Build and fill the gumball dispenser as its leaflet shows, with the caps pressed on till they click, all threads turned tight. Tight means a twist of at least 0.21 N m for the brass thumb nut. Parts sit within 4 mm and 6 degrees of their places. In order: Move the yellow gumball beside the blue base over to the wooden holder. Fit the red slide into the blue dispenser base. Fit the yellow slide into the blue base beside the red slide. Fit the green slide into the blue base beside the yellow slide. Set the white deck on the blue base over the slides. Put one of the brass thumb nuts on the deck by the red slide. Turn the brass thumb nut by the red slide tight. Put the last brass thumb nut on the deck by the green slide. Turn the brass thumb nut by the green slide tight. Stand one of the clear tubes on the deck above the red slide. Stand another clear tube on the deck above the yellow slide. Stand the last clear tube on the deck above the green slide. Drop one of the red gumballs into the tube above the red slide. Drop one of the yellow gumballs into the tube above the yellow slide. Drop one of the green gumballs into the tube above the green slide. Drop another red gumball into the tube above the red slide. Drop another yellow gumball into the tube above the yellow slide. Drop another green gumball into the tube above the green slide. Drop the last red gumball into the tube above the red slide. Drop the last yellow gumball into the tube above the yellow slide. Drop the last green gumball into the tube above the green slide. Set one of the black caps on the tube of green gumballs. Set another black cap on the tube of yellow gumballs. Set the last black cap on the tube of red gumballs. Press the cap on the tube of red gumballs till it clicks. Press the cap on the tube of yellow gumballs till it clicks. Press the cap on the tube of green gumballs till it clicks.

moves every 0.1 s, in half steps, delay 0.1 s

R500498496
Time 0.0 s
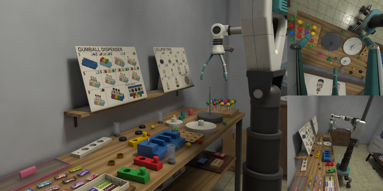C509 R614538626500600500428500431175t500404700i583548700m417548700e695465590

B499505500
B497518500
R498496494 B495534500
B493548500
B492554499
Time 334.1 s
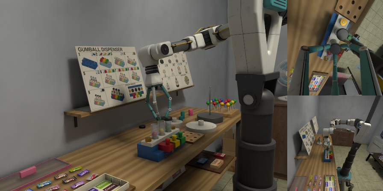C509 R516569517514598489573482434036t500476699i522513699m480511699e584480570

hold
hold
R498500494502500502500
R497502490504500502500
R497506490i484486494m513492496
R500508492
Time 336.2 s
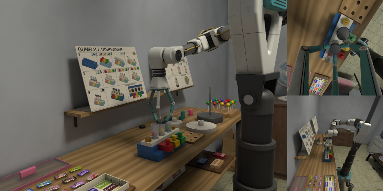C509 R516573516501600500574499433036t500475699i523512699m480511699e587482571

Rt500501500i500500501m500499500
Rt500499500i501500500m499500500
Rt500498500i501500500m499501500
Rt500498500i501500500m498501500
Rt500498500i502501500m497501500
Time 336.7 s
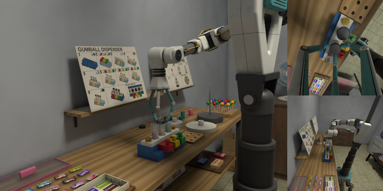C509 R516573516501600500574499433041t500473699i525513699m479512699e587482571

Rt500496500i504503500m494503500
Rt500496500m495503500
Ri501501500
Rm498501500
R500486500i499500500
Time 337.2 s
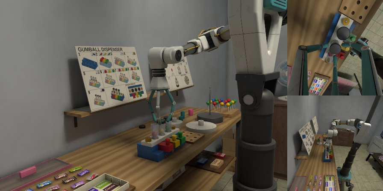C509 R516573516501600500574499433051t500468699i528516699m473515699e587482571

R498466506502500502500
R488456529508504508500t500494500i505503500m495503500
R476462560519508515500i505503500
R465482590527512522500
R463502610534514528500
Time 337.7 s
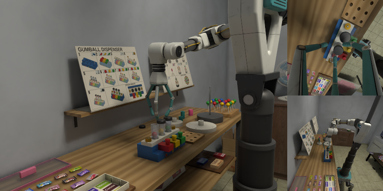C509 R513567525494599508571510431061t500463699i532519699m468518699e589479573

R467524618536514528500
R475546618534514528500
R483564613532512526500
R489576611530512526500
R491580611530510524500e538550498
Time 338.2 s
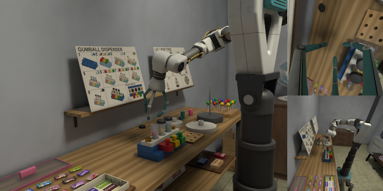C509 R506575549479593530561536430062t500462699i533519699m468518699e595483574

R493580611530510524500e534552494
R489576613529510522500e527550490
R487568617527510522500e523548489
R483554623523508519500
R482540627519508517500
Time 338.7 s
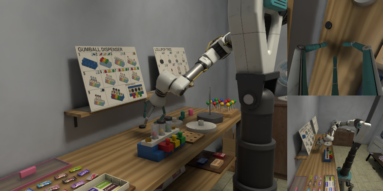C509 R502590574467581549548559435062t500462699i533519699m468518699e602493573

R478528630515506513500
R476516628513504511500
R477516612508502508500
R479518583506502506500
R485520551
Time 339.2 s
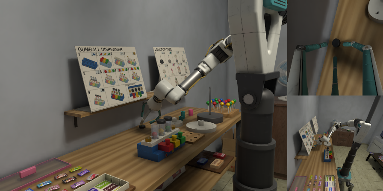C509 R497596601463573557540568439062t500462699i533519699m468518699e603498571

R489512523
hold
R500500500
hold
hold
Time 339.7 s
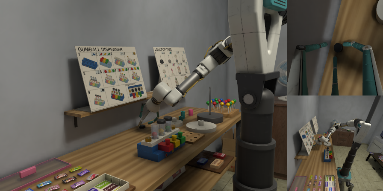C509 R495598606462572558539569440062t500462699i533519699m468518699e601499570

hold
hold
R494506506
R489516517
R483524523
R483524523t500502500i498499500m502499500
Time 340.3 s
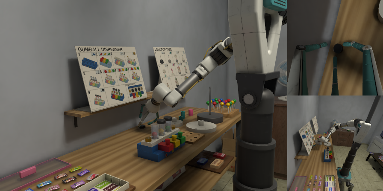C509 R494600608462572558539569440062t500462699i533519699m468518699e600500569

R487518517t500508500i493496500m507496500
Rt500501500i499499500m501500500
R498502502t500505499i493496499m507496499
Rt500501500i498499500m501499500
Rt500504500i496498500m503498500
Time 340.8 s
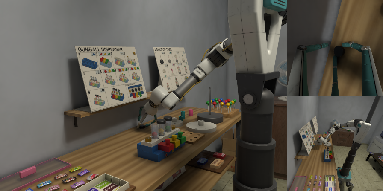C509 R492603611462572558539569440050t500468699i527516699m473516699e597503567

Rt500503501i497498501m503499501
Rt500504501
Rt500500501i499499500m501500500
Rt500503499i493497498m506497498
Rt500504498i491496497m508496497
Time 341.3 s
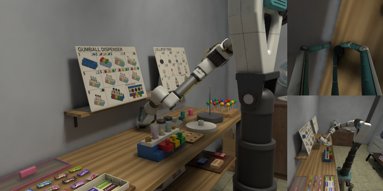C509 R492603611462572558539569440046t500472700i526514700m474515700e597503567

Rt500507498i489495497m511495498
Rm510496498
hold
Rt500496502i498503501m502502501
Rt500495502m503503501
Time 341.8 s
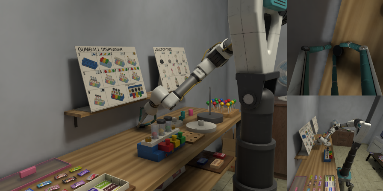C509 R492603611462572558539569440039t500478698i525511699m474511699e597503567

R507496490498500498500i498504500
R521496479492500494500i497501499m505501499
R538496468485500491500i496501499
R550496461475500485500i495500500m505500499e524458527
R554494461469500480500m505500499
